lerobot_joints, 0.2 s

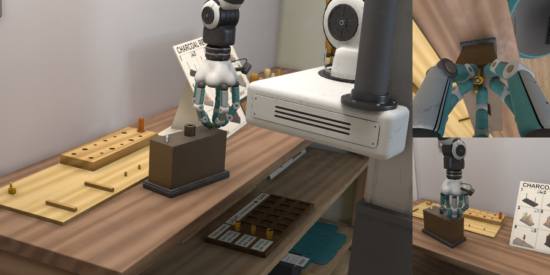R joints 9 24 129 0 27 -126, 451 -65 143, 0 0 -100, -45 89 0, 24, tips 0 -20 147, 19 -6 147, 12 16 146, -11 17 146, -19 -7 147. Torso joints 745. Base. Camera -531 1188 580, 60 -75 -29, -77 -64 6
{"j1.pos": 9.5, "j2.pos": 24.1, "j3.pos": 129.2, "j4.pos": -0.3, "j5.pos": 26.7, "j6.pos": -126.1, "grip.pos": 15, "thumb_x.pos": 0.0, "thumb_y.pos": -20.1, "thumb_z.pos": 146.6, "index_x.pos": 19.0, "index_y.pos": -6.5, "index_z.pos": 147.0, "middle_x.pos": 11.8, "middle_y.pos": 16.1, "middle_z.pos": 146.4, "ring_x.pos": -10.9, "ring_y.pos": 16.8, "ring_z.pos": 146.5, "little_x.pos": -18.6, "little_y.pos": -6.6, "little_z.pos": 146.6, "t1.pos": 745.1, "forward.pos": 0.0, "left.pos": 0.0, "turn_left.pos": 0.0}

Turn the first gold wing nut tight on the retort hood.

{"j1.pos": 9.1, "j2.pos": 24.2, "j3.pos": 129.1, "j4.pos": -0.3, "j5.pos": 26.8, "j6.pos": -100.0, "grip.pos": 15, "thumb_x.pos": 0.0, "thumb_y.pos": -19.9, "thumb_z.pos": 146.5, "index_x.pos": 18.9, "index_y.pos": -6.5, "index_z.pos": 147.0, "middle_x.pos": 11.9, "middle_y.pos": 16.6, "middle_z.pos": 146.4, "ring_x.pos": -11.4, "ring_y.pos": 16.6, "ring_z.pos": 146.5, "little_x.pos": -19.1, "little_y.pos": -6.7, "little_z.pos": 146.8, "t1.pos": 745.1, "forward.pos": 0.0, "left.pos": -0.1, "turn_left.pos": 0.0}
